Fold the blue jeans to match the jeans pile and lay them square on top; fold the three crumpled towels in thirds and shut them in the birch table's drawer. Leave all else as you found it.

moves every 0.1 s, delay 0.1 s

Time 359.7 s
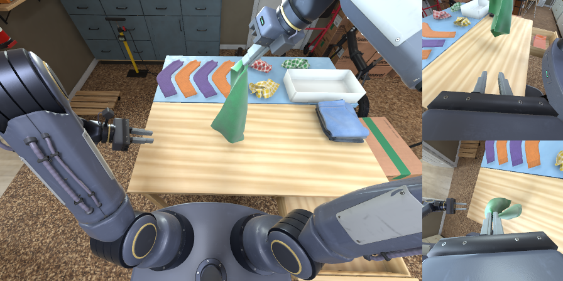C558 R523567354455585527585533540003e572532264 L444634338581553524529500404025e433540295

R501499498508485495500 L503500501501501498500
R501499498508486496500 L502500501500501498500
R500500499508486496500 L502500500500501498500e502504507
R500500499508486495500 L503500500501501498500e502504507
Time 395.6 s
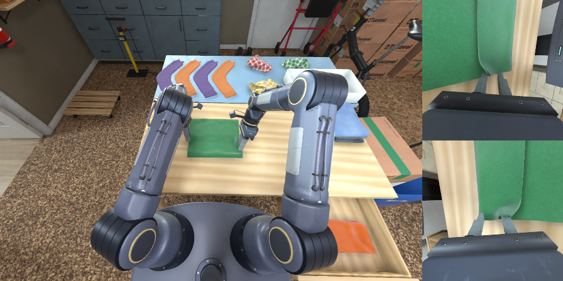C558 R534676351475590463498538593039e559566321 L473676362517579441491441419022e474587332

hold
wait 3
R504496507501500499500 L500496506502500501500
R508493515502500498500 L499494513504500501500
R509492520503501497500 L499493516505500501500
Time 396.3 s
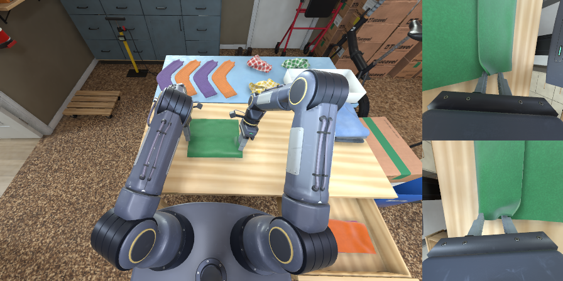C558 R535675352476590464498537593039e559565321 L473676363517579442491442419022e474587332

R507493521503501497500 L500493517505500502504e501505501
R505494523504500497500 L501493518507500503500
R503495526505499496500e488507506 L502494520509500503508
R500495527505500495500 L502495520511500503500
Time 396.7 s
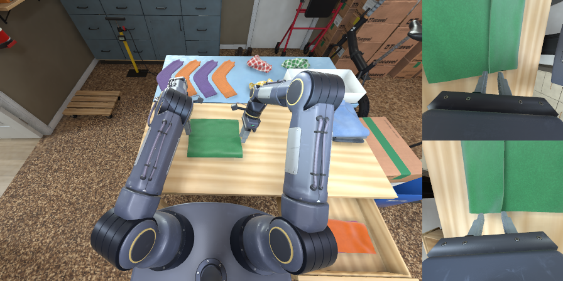C558 R538673361479592467500534594039e558567322 L472673370515584447492448415022e474588332

R497495528505500495500 L501496521512500504507
R497497528506500495500 L501497521512500504500
R497498529506500495503 L502498521512500504504
R497501527507499495500 L502500520512500504500
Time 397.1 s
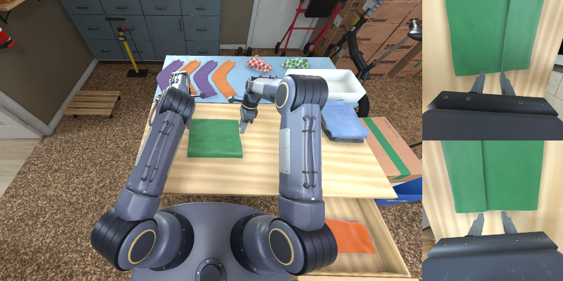C558 R538671375486596475502525597039e552571324 L473672381509593464495464407033e476586330

R497503526508499494500 L502503519511500503503
R496505525507500495500 L502505518511500503500
R496508523507500495500 L502507518511500504500e510506498
R497510521507500495500 L502508516511500504500e511506498
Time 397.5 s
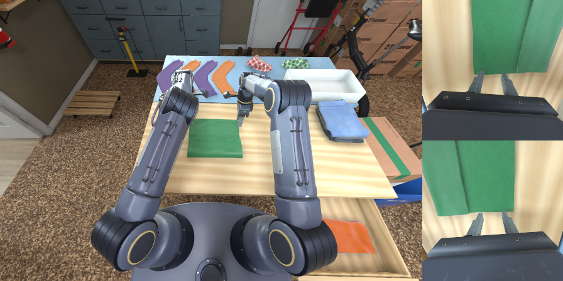C558 R536672387494599485503515599042e547576327 L474673390504598480497480402040e478585329

R497509518506500496500 L502508514509501503500e507506499
R498505510 L501504508505500501500e503505500
L500501502502500500503
R500499499501500500500
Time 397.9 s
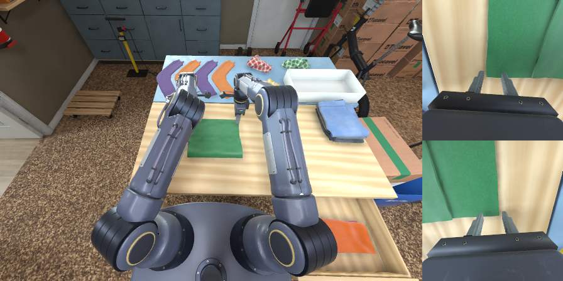C558 R535676395500600492504508600042e543582329 L475676396500600492497492400040e482587328

hold
hold
hold
hold
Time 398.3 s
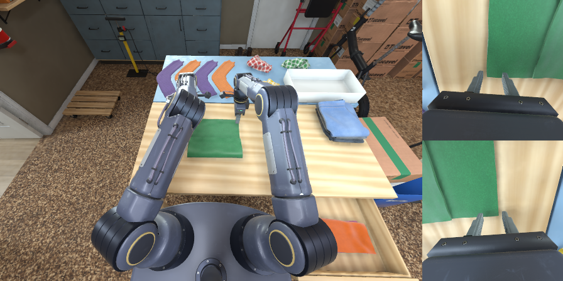C558 R535676395500600493504507600042e543582329 L475676396500600493497493400043e482587328

R499503498 L499503498
R499507497 L498507498
R498510497 L498510498
R498509498 L499508498
L499504498
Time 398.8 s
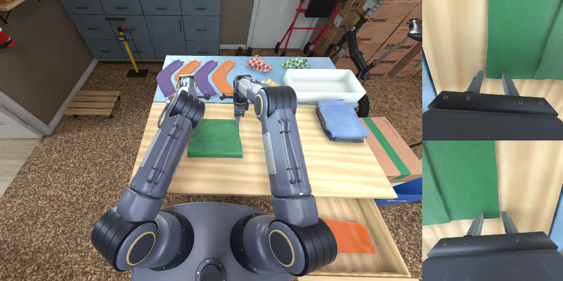C558 R535679395500600493504507600042e543583330 L475679396500600493497493400043e482588329

R500500498
L500499499
R500499499
hold
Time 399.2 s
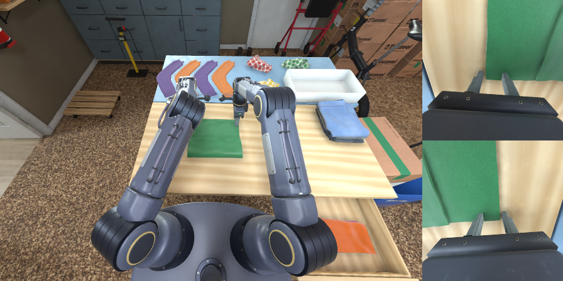C558 R534681394500600493504507600042e543584330 L475681396500600493497493400043e482589329

R500501499 L500501499
R500502498 L500502499
R500502498 L500502499
R500502499 L500502498
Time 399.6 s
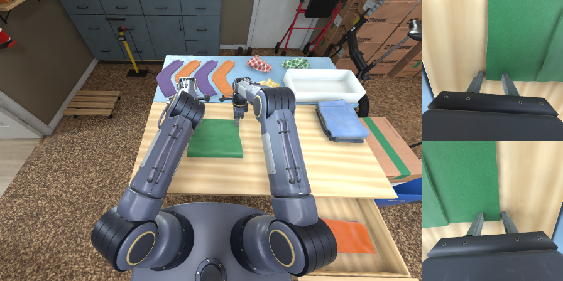C558 R535681394500600493504507600042e543584330 L475681396500600493497493400043e482589329

R500503499 L500502498
R500503499
L500502499
R500503498499500500495 L500502499500500501495
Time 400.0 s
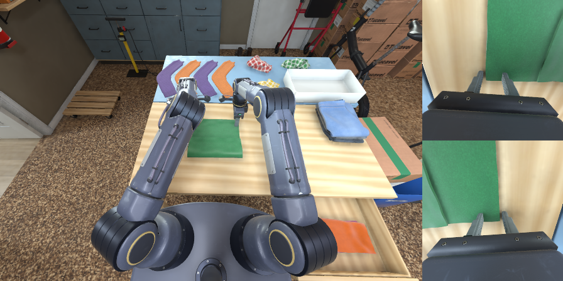C558 R535682395500600493504507600043e543584331 L475682396500600493497493400042e482589330

hold
L500503498500500500500
R500503498500500500500 L500502498
L500502498500500500497
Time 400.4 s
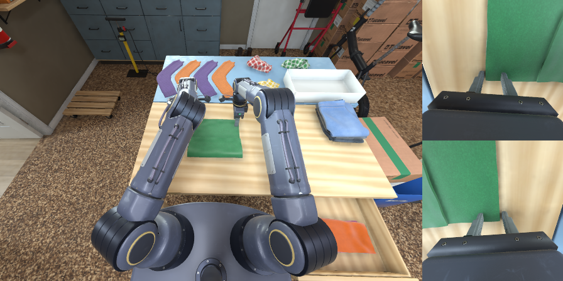C558 R535682395500600493504507600042e543585331 L475682396499600493497493400038e482589330

hold
R500503498500500500494 L500502499500500500497
R499503497499500500500 L500502498499500500500
R499502497499500500495 L499502497499500500494
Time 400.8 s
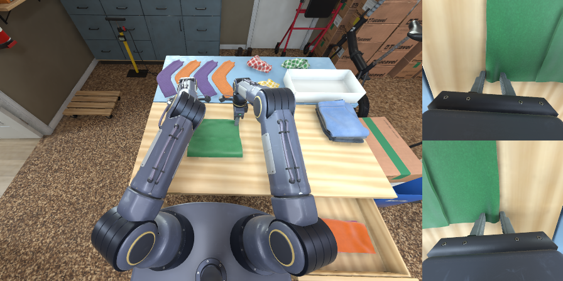C558 R535682395500600493504507600032e543585331 L475682396499600493497493400033e482589330

R500503496499500500500 L499502496499500500500
R500503496499500500495 L499502496499500500495
R500502495498500500500 L500502495
R500502496498500500495 L500502496499500500496
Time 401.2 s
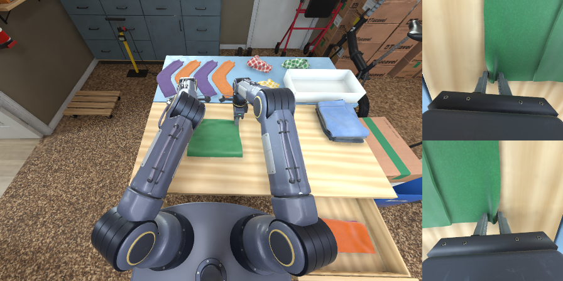C558 R534682394500600491504509600023e543585331 L475682395500600491496491400023e482589330

R500503495 L500502496498500500500
R500503496499500500496 L499502496498500500495
R500502495 L499502495
R500503495498500500495 L500502496499500501496
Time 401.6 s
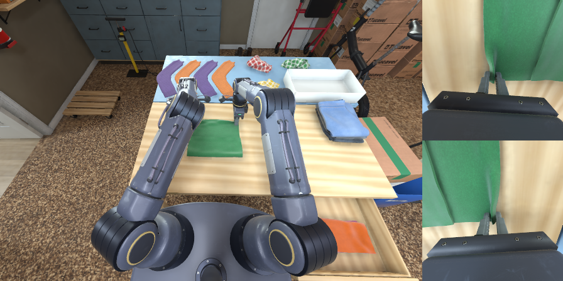C558 R534682393499599489504511599014e543585331 L474682394500599489496489401014e482590330

R500503495 L500502495
R500502496499500500497 L500502496499500500497
R500502495498500500500 L500502495
R500503495 L499502496498499500500
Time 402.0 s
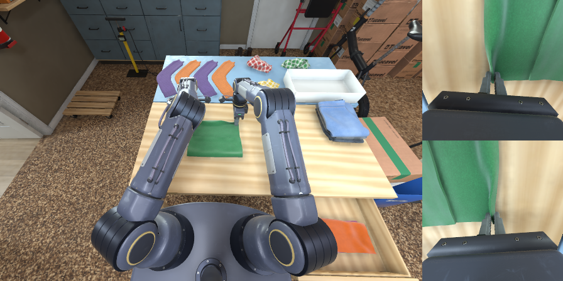C558 R534682391499599487503513599007e543585331 L474682393499599488496488401008e482589329

L500502496
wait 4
L500503498
hold
hold
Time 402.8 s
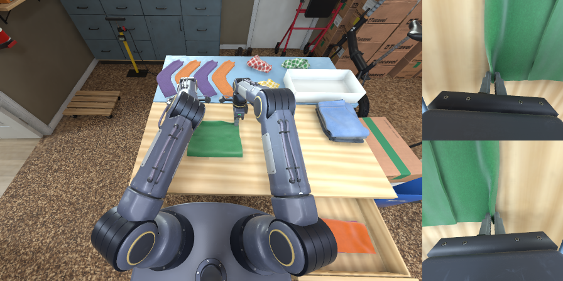C558 R534682391499599486503514599008e543585331 L474682392499599486497486401008e482590330

L500502498
hold
hold
hold
hold
hold
hold
hold
hold
hold
L500503498
hold
hold
L500502498
hold
hold
hold
hold
hold
hold
hold
hold
hold
hold
L500503498
hold
hold
L500502498
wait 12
L500503498
hold
hold
L500502498
hold
hold
hold
hold
hold
hold
hold
R501495495501500500500 L500496495502501500500
R501488493503500500500 L500489493504501500500
R500484491505500500500 L500484491505500499500
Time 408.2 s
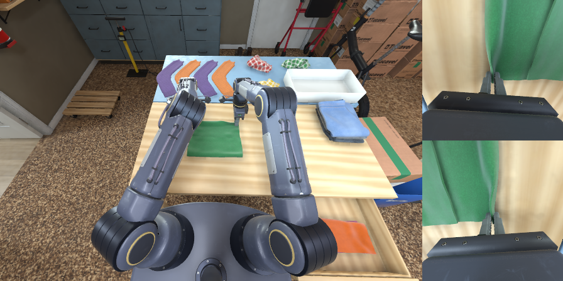C558 R534680390499599487503513599006e544584330 L475681391499599488496488401007e482588328

R500482490505499499500 L499482490505500499500
R500482490506500499500 L499482490505500500500
R499483489506500500490 L500483489506500500500
R500484487507500500500 L500484487507500500500
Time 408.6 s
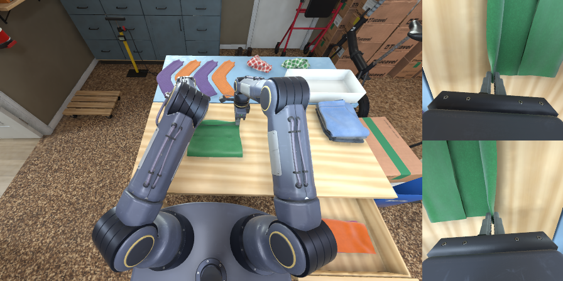C558 R534673386500600496503504600006e544572325 L474673387500600496496496400006e485577323

R500484485508500500500 L500484486508500500500
R500485484509500500500 L500485484509500500500e507476478
R500486482509500499500 L499486482509500500500e506476476
R500489480509500499500 L499489480509500500500e503477478
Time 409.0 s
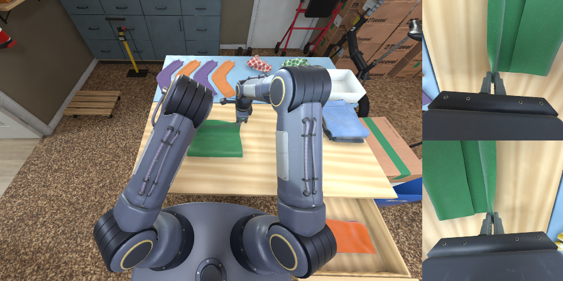C558 R534667381500600507503494600005e545559316 L474667382500600507496507400006e487565314

R500491480508500500500 L500492480508500500500e501479479
R500493478508500500500 L500493478508500500500e499480479
R500495477508500499500 L500495477507500500500e497482480
R500498476507500499500 L499498477507500500500e496484483
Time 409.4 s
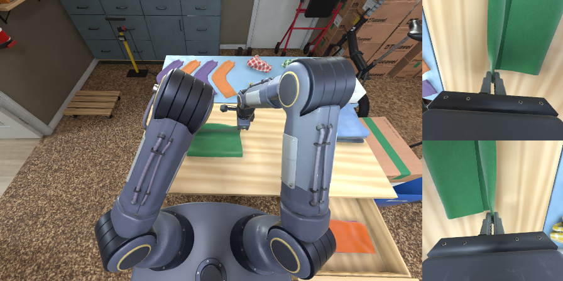C558 R534663371501598521503479598005e544549307 L474663372500598521496521402006e488555304

R500501477506500500500 L499502478506500500500e494487487
R500505479506500500500 L499505479506500499500e491489492
R500508479506500500500 L500508479506500499500
R499509480505500500500 L499510481505500500500
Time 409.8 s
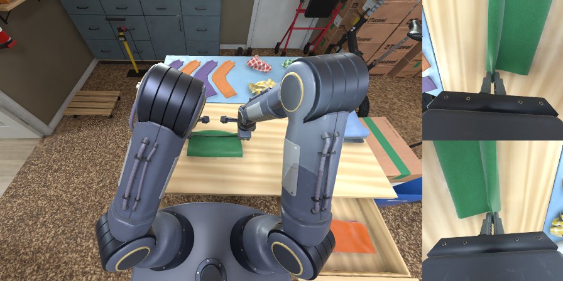C558 R534664361501595530503470595005e542544300 L474665363501595531497531405006e485548297

R500510481505500499500 L500511482504500500500
R500512483504500499500 L500512484504500500500
R500514485503500500500 L499514485504500500500
R500514487503500500500 L499514487503500500500
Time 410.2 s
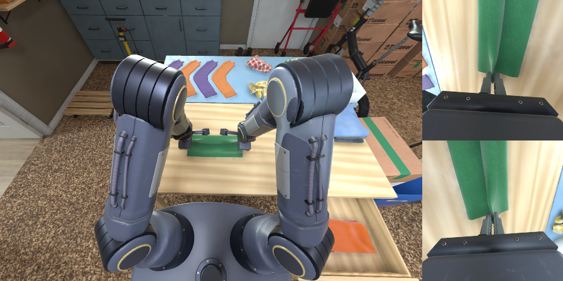C558 R534670354501593536503464593005e536544298 L474670356501593537497537407006e477545299

R500513487503500500500 L500513487502500500500
R500512487503500500500 L500512487502500500500
R500511488 L500511488502500500500
R500506493 L500506493
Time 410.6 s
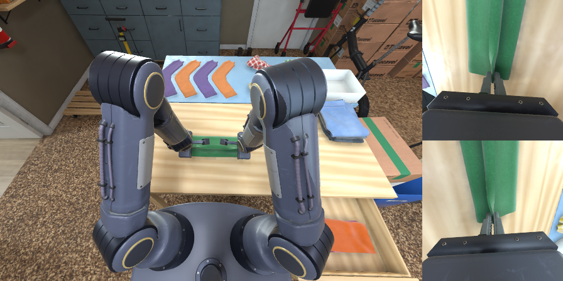C558 R534676348501592540503460592005e530547300 L474676350501592540497540409006e466547306

hold
hold
hold
R500499498499500500510 L500499499499500500505
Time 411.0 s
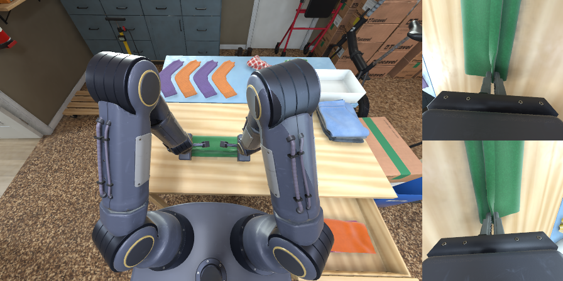C558 R534677347501592540503460592005e528548301 L474677349501591541497541409006e464548308

R499499498498500500513 L500498498497500500511
R499498497497500500500 L500497497496500500500
R500498497496500500522 L500497497496500500520
R500498497496500500500 L501498497496500500500
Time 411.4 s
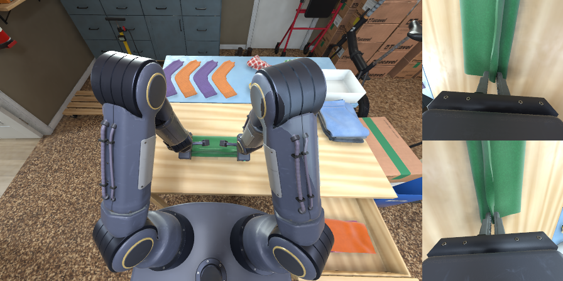C558 R534676346501593536503464593013e530547301 L474676349501593536497536407024e467547306

R500498497496500500514 L501498497496500500508
R499498497497500500500 L500497498496500500500
R499498498497500500500 L500497498496500500500
hold
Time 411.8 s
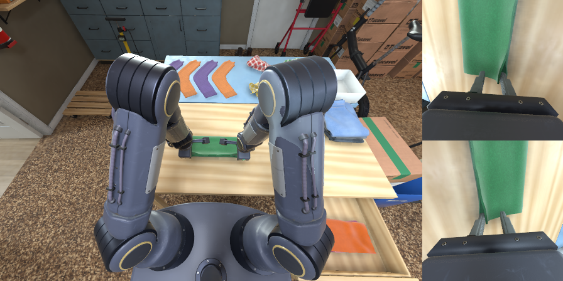C558 R534676346501595531503469595034e533546301 L474676348501595530497530405034e474547302

R501499499 L500499499
hold
hold
hold
R499498488496501500500 L499499489496500500500
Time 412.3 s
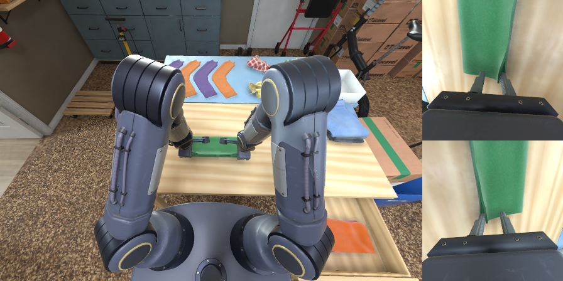C558 R534676346501595530503470595034e534546301 L474675348501596529497529404034e476547301

R499497479492501500500 L498497479493500500500e519499487
R501494478491500501500 L497494478492500501500e520499484
R503492482492500501500 L494492482493500501500e513498487
R504488486493500500500 L489489486493500500500e507496488
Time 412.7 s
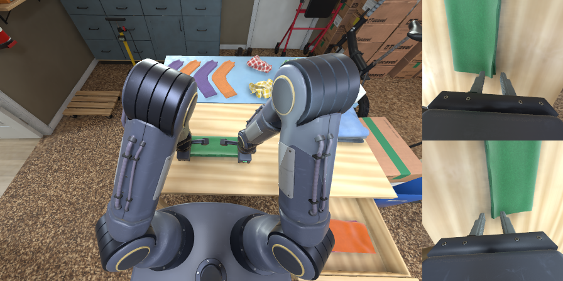C558 R534674338500598519504481598034e538544299 L473674341501598520496520402034e481546297

R503486489494500500500 L487486489493500500500e502495489
R502490493496500500500 L490490493e501497493
Le501499498
hold
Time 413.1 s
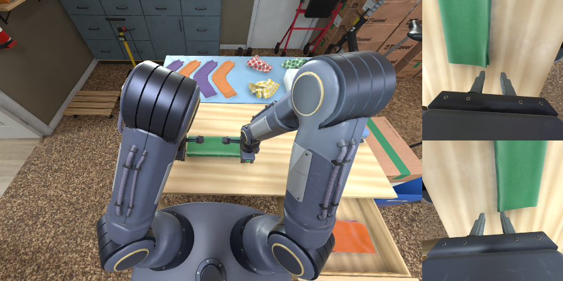C558 R535669334500599512504488599034e544540295 L469669337501599512496512401034e483544292

L500500500
hold
hold
R500496502500505501500 L497495498500497496500
R500493504499511502503 L493490497499495492497
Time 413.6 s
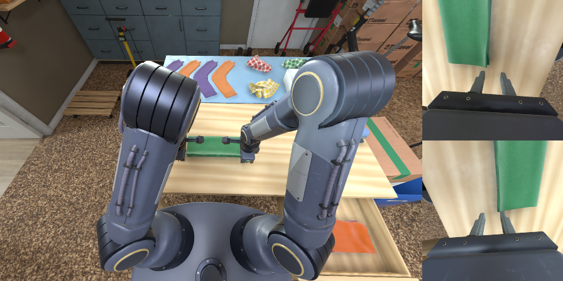C558 R535669334501599512504488599034e544540295 L469669337501599512496512401034e483544292

R500492505499513503500 L491488496499494491500
R500492505499513503505 L491487496499494490500
R500493505498514503500 L491486497499494489500
R500493506498515503500 L490486497499493489500
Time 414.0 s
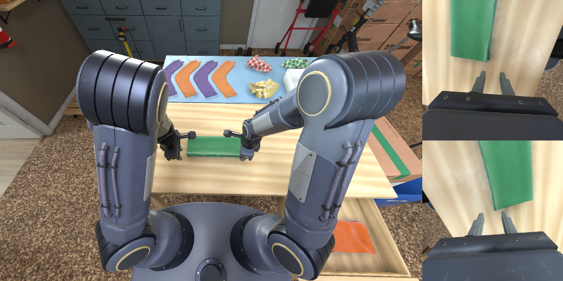C558 R535666337499599511522490597039e545539294 L465665336513599512506511401031e470539292

R500494507499516503500e496500500 L490486496499493489500
R500495506499516503503e495500500 L490485496499492488497
R499496506499516503500 L489485497499492488500
R500496507498517503500 L489485497499493488500
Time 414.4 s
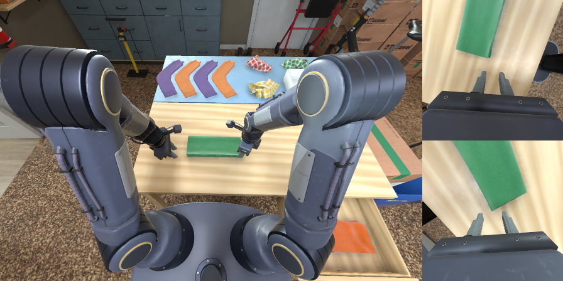C558 R536664340496600509545494589042e545539293 L461659335529595513519507402028e456535289

R500497508498517503500 L489485497499493488500
R500499508498517503504 L489485497499493489500
R500500507498517503500 L489485498500495491500
R499500508497518503500 L488485498501497493500e488498491
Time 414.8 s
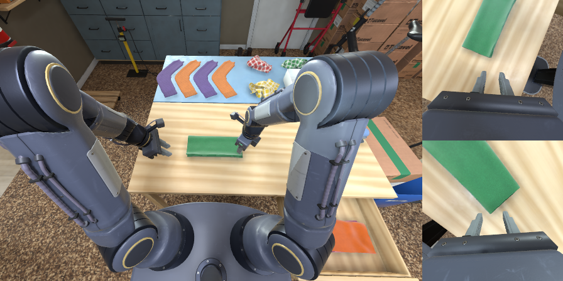C558 R535663344494600507567499575046e544540295 L456652334544589515531501405028e444534285

R499502509497517502500 L489487497502498495500
R499503510497517502500 L489487498502499495500
R499504510497517502500 L489487498502499495500
R498505510497517502504 L489487499502498495497
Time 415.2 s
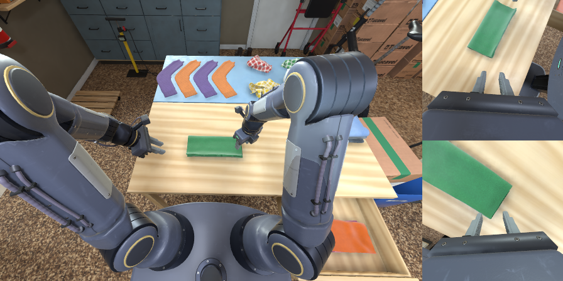C558 R535664348492600504584505554046e542543298 L451646333551584519534500406028e438533280

R498505508497516502500 L489487498502498495500
R499506507497516503505 L489487498502498495500
R499507506498516503500 L489487498502498495500
R499508505498515502505 L489487498502499495500
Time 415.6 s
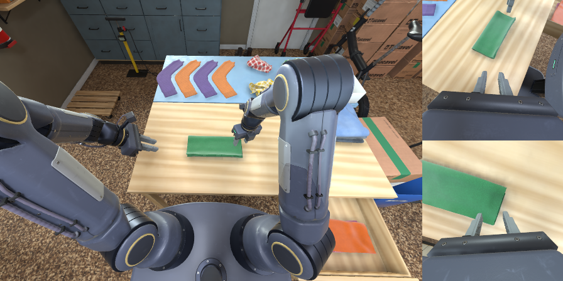C558 R534667352489599502595510530047e540546303 L446640333557579523537500407025e433532276

R499508503498514501500 L489488498502499495500
R499510501498514502500 L489488498502498495500
R500516500498513502500 L489487498502499496500
R501520500498511501500 L489487497502500496500
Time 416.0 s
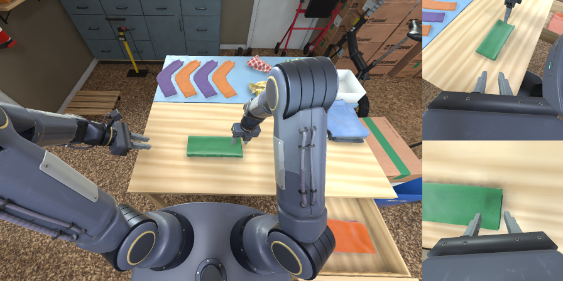C558 R533671354487599501599513508052e538550307 L441635332562574527539500408025e430532272

R501513499499507500500 L494492498
L499497499500500499500
R501499499
hold
